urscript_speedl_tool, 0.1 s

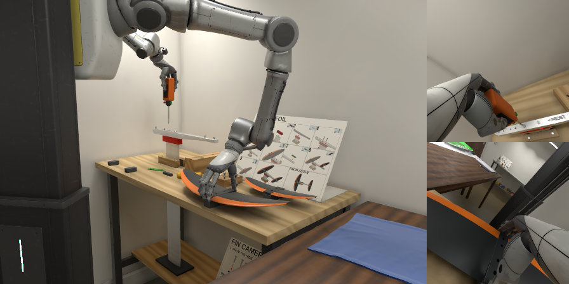R 29 356 1050, -3 100 -2, -75 -3 -66, 104, tips 8 -15 130, 25 117 133, 6 116 134, -11 115 130. L -215 22 1619, -1 100 -3, -55 -3 -83, 36, tips 14 -25 134, 26 -76 135, 8 -77 136, -12 -67 130. Base. Camera 391, 0 17 99, 100 0 0

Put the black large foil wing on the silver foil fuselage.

speedl(in_tool([0.000, 0.002, -0.070, 0.00, 0.00, 0.00]), a=5) # right
rq_move(9) # right
set_thumb([0.000, 0.000, 0.000]) # right
set_index([0.000, 0.000, 0.000]) # right
set_middle([0.000, 0.000, 0.000]) # right
set_ring([0.000, 0.000, 0.000]) # right
speedl(in_tool([0.000, 0.000, 0.000, 0.00, 0.00, 0.00]), a=5) # left
rq_move(204) # left
set_thumb([0.000, 0.000, 0.000]) # left
set_index([0.000, 0.000, 0.000]) # left
set_middle([0.000, 0.000, 0.000]) # left
set_ring([0.000, 0.000, 0.000]) # left
set_base([0.000, 0.000, 0.00])
